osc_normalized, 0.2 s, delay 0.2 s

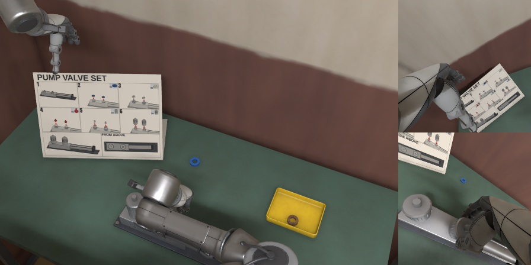R 461 -350 115, -25 11 -96, 89 -37 -27, 49, tips 13 18 134, 26 83 136, 6 83 135, -11 46 60. L 695 -45 480, 0 0 -100, -100 0 0, 104, tips 9 10 133, 25 -112 135, 6 -113 135, -11 -113 131. Camera -149 -529 1227, 64 10 -76, 15 -99 -1

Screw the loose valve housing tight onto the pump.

[-0.003, -0.001, -0.002, -0.007, -0.008, 0.272, -0.02, -0.004, -0.017, -0.001, 0.000, 0.017, 0.001, -0.001, 0.018, 0.000, 0.000, 0.000, 0.000, -0.002, 0.000, 0.001, 0.000, 0.000, 0.000, -1.00, 0.000, 0.000, 0.000, 0.000, 0.000, 0.000, 0.000, 0.000, 0.000, 0.000, 0.000, 0.000]
